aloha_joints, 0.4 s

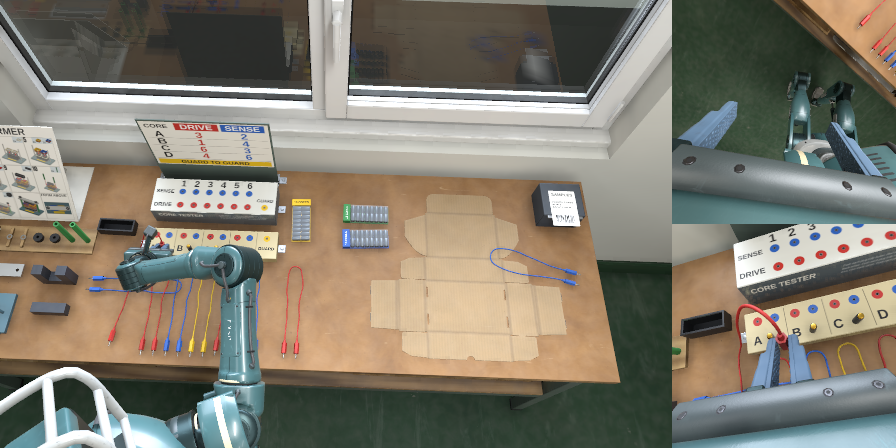R joints 109 20 -125 97 -118 68 -71, 584 -133 881, 61 -24 -75, -37 -93 -1, 13. L joints 18 127 25 129 -34 96 -135, 225 271 1116, 0 0 -100, 0 -100 0, 110. Torso joints 314. Base. Camera -117 -360 2196, 42 -16 -89, -34 -94 1
[0.314, 2.209, 0.435, 2.260, -0.602, 1.675, -2.354, 1.00, 1.907, 0.348, -2.179, 1.686, -2.062, 1.179, -1.237, 0.11, 0.314, 0.000, 0.000, 0.000]

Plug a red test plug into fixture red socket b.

[0.316, 2.205, 0.432, 2.264, -0.605, 1.674, -2.353, 1.00, 1.785, 0.389, -2.200, 1.559, -2.291, 1.122, -1.239, 0.00, 0.315, 0.000, 0.000, 0.000]
